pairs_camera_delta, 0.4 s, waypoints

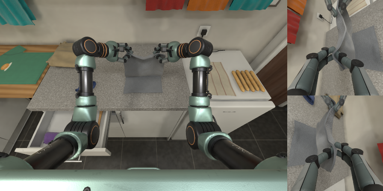R 70 -215 664, -60 -17 78, 0 -98 -21, 0, tips 0 -8 147, 12 6 148, -12 6 147. L -76 -216 663, 60 -17 78, 0 98 22, 0, tips 0 6 147, 12 -7 148, -12 -8 147. Base. Head 0 56. Camera 829, 0 -55 -83

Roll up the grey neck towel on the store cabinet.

R: position x=+0 y=+0 z=-1 thumb thumb_x=+0 thumb_y=+20 thumb_z=-10 index index_x=+0 index_y=-17 index_z=-8 middle middle_x=+0 middle_y=-14 middle_z=-6 | L: position x=+0 y=+0 z=-1 grip=+1 thumb thumb_x=+0 thumb_y=-19 thumb_z=-10 index index_x=+0 index_y=+15 index_z=-7 middle middle_x=+0 middle_y=+14 middle_z=-6 | base forward=+55 left=+0 turn_left=+0.1
